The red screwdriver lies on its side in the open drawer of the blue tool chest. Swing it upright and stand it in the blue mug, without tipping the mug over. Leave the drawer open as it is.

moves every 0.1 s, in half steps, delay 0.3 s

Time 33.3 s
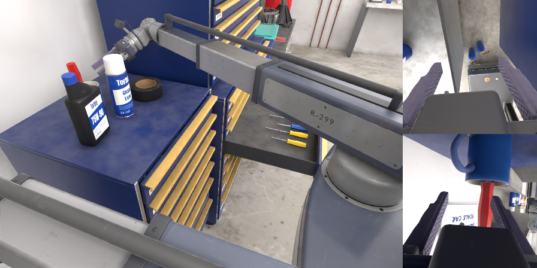C537 R406589457423543453552500414060e470561466 L371624320500600500537500593080e395561310

R511496530502526499500
R507496517
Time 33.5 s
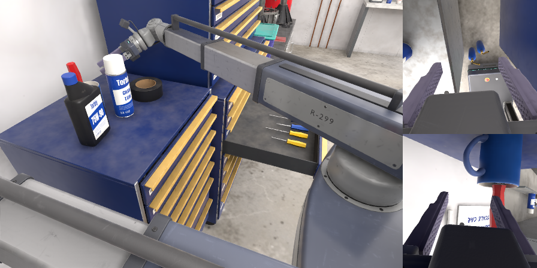C537 R407589463417543465539500408060e474561464 L371624320500600500537500593080e395561310

hold
hold
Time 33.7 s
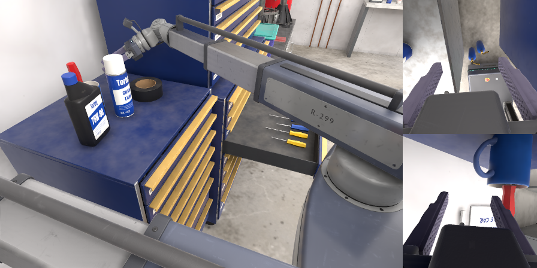C537 R408589466414543472531500405060e477561463 L371624320500600500537500593080e395561310

R501496497500500500500
hold
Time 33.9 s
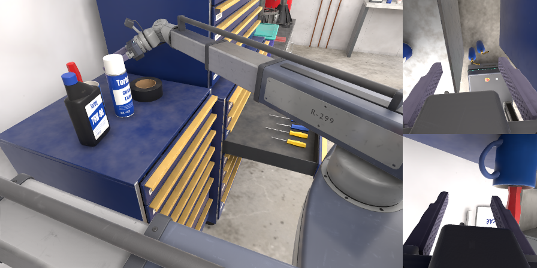C537 R409589467413543475529501404060e478561462 L371624320500600500537500593080e395561310

hold
hold
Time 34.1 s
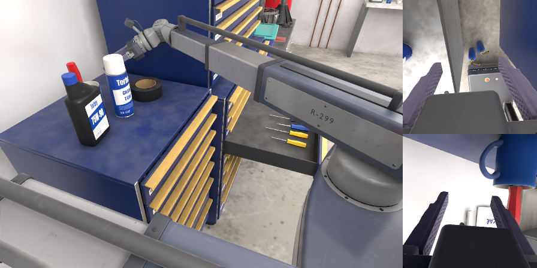C537 R409589467413543475529501404060e478561462 L371624320500600500537500593080e395561310

hold
hold
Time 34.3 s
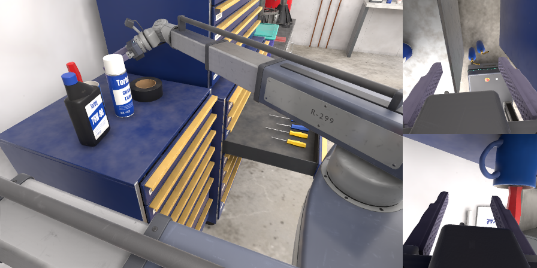C537 R409589467413543475528500404060e478561462 L371624320500600500537500593080e395561310

hold
hold
